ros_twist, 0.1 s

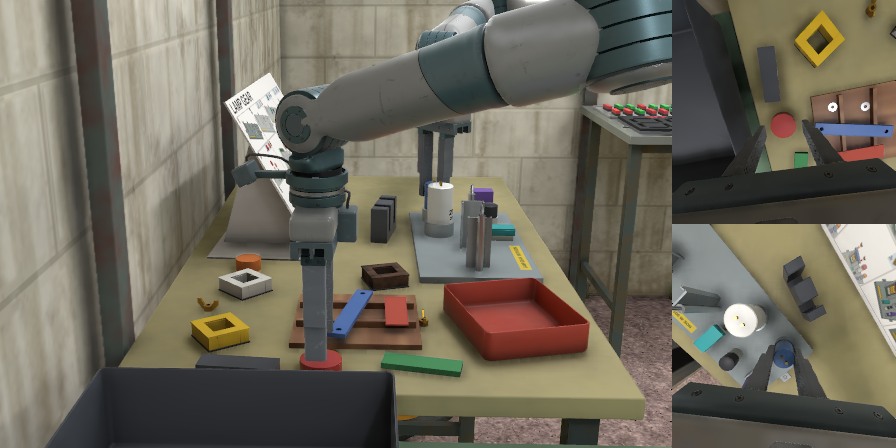R 517 -243 69, 0 0 -100, 66 -75 0, 34. L 699 358 47, 0 0 -100, -5 -100 0, 66. Base. Camera 645 1239 454, 4 -96 -29, -100 -4 0

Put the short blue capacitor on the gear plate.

right_twist: {linear: {x: 0.000, y: 0.000, z: -0.008}, angular: {x: 0.00, y: 0.00, z: 0.00}}
right_gripper: {position: 0.031}
left_twist: {linear: {x: 0.000, y: 0.000, z: 0.000}, angular: {x: 0.00, y: 0.00, z: 0.00}}
left_gripper: {position: 0.066}
cmd_vel: {linear: {x: 0.000, y: 0.000}, angular: {z: 0.00}}
